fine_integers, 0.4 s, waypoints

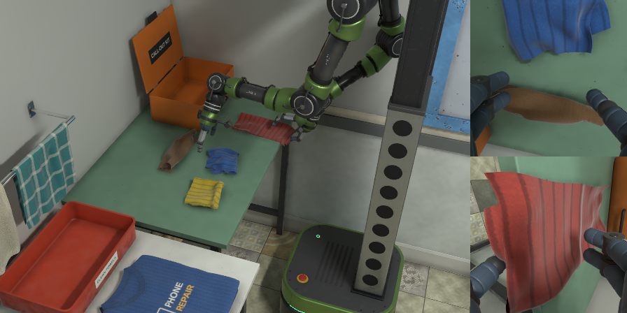R 346 -108 9, 80 0 -60, 60 0 80, 69, tips 0 -42 145, 12 44 147, -12 44 147. L 561 180 103, 21 -14 -97, -1 99 -14, 79, tips 0 49 145, 12 -48 146, -12 -47 147. Base. Camera -161 1843 1401, 27 -75 -60, -94 -35 1
34602,-10816,877,16624,16662,8390,6920,0,-4222,14543,1151,4427,14679,-1151,4389,14668,56144,18046,10328,-298,29256,-2078,7923,0,4866,14542,1152,-4804,14630,-1152,-4729,14678,0,0,0

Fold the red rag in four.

33607,-10785,1295,16685,16744,8299,5707,0,-3919,14548,1152,3735,14653,-1152,3727,14664,56139,18038,10337,-299,29258,-2076,7969,0,4821,14540,1151,-4782,14629,-1152,-4707,14675,0,2,-1
